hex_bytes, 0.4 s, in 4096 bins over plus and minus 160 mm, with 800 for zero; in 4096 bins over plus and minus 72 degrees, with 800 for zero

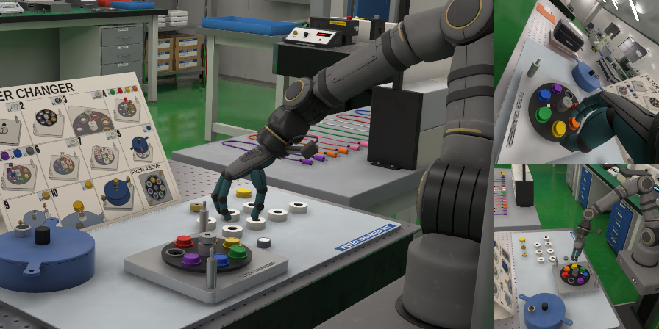R 7 432 1306, 0 100 0, -99 0 -15, 33, tips 13 16 105, 20 62 105, 5 62 105. Base. Camera 537, 1 26 97, 100 -4 0

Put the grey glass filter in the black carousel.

522624941800800800974800800800800800800800800800800800800
